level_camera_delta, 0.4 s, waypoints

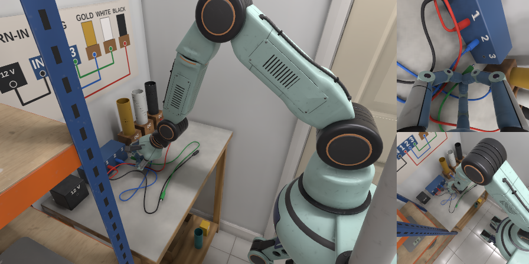R -222 587 663, -58 77 26, 2 -31 95, 1, tips 0 -9 133, 5 3 131, -8 6 134. Base. Camera 627, 0 57 82, 100 0 0

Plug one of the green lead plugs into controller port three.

R491500506501501500499t500509494i492495494m511492490
